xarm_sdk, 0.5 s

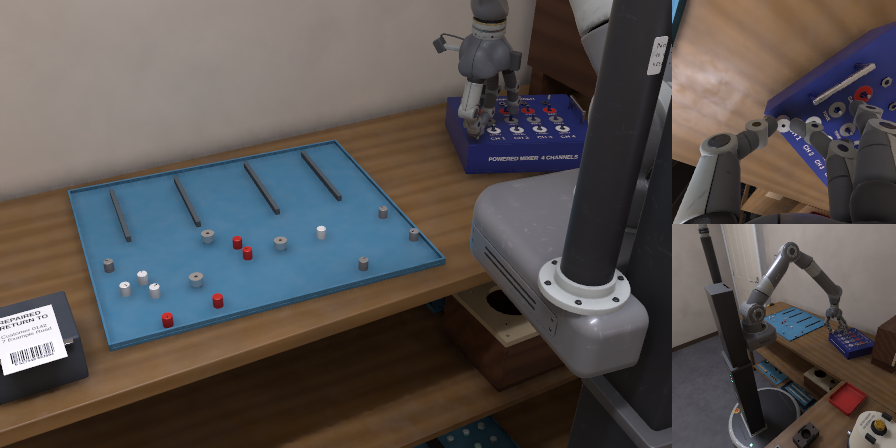R 615 -103 905, 3 -3 -100, 61 -79 4, 15, tips 0 -21 176, 30 94 177, 0 17 177, -30 95 176. Base. Camera -567 599 1549, 79 -28 -55, -33 -94 0
arm.set_servo_cartesian([615.0, -103.1, 904.5, 177.7, -0.1, 37.3])
arm.set_gripper_position(82)
arm.move_thumb(0.0, -20.7, 175.6)
arm.move_index(30.3, 94.0, 176.6)
arm.move_middle(0.0, 17.2, 177.4)
arm.move_ring(-30.3, 95.1, 176.4)
base.move(0.0, 0.0, 0.0)

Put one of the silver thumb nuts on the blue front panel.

arm.set_servo_cartesian([615.0, -103.3, 895.8, 177.6, -0.3, 37.4])
arm.set_gripper_position(103)
arm.move_thumb(0.0, -23.1, 175.6)
arm.move_middle(0.0, 19.7, 177.5)
arm.move_ring(-30.3, 94.7, 176.6)
